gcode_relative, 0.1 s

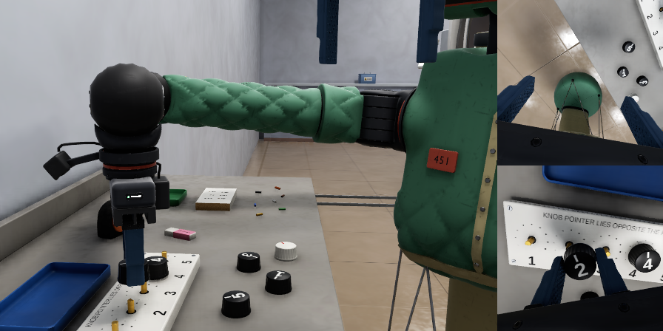R 795 -102 73, 0 -1 -100, -40 -92 1, 38. L 630 122 337, 0 0 -100, 0 -100 0, 110. Camera 1068 437 315, -64 -75 -18, -76 65 1

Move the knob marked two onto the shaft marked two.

T1 G91 G1 X2.5 Y1.9 Z-1.1 A0.3 B-0.2 C6.6 S0.1
T2 G91 G1 X0.0 Y0.1 Z0.0
